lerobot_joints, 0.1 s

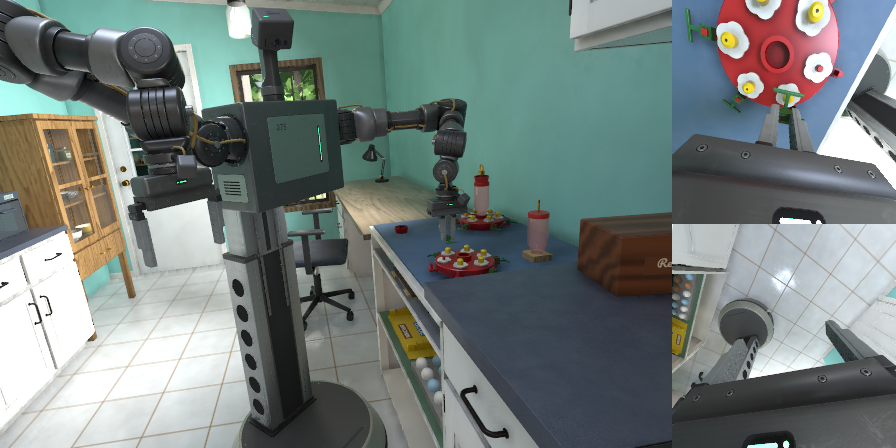R joints -3 119 8 135 -71 23 142, 317 -471 310, 0 0 -100, 0 -100 0, 110. L joints 93 52 -113 126 -72 -10 -63, 400 333 104, 0 1 -100, -70 -71 0, 15. Torso joints 777. Base. Camera 893 -768 481, -63 73 -25, 77 63 -10
{"right_j1.pos": -3.2, "right_j2.pos": 119.2, "right_j3.pos": 7.6, "right_j4.pos": 135.1, "right_j5.pos": -70.9, "right_j6.pos": 22.7, "right_j7.pos": 141.8, "right_grip.pos": 100, "left_j1.pos": 93.3, "left_j2.pos": 51.8, "left_j3.pos": -112.9, "left_j4.pos": 125.5, "left_j5.pos": -72.4, "left_j6.pos": -9.9, "left_j7.pos": -62.8, "left_grip.pos": 14, "t1.pos": 776.8, "forward.pos": 0.0, "left.pos": 0.0, "turn_left.pos": 0.0}

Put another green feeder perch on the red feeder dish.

{"right_j1.pos": -3.0, "right_j2.pos": 119.3, "right_j3.pos": 7.6, "right_j4.pos": 134.9, "right_j5.pos": -71.0, "right_j6.pos": 23.1, "right_j7.pos": 141.6, "right_grip.pos": 100, "left_j1.pos": 93.3, "left_j2.pos": 42.9, "left_j3.pos": -111.8, "left_j4.pos": 120.4, "left_j5.pos": -71.7, "left_j6.pos": -7.6, "left_j7.pos": -70.9, "left_grip.pos": 7, "t1.pos": 774.3, "forward.pos": -0.2, "left.pos": 0.0, "turn_left.pos": 0.0}
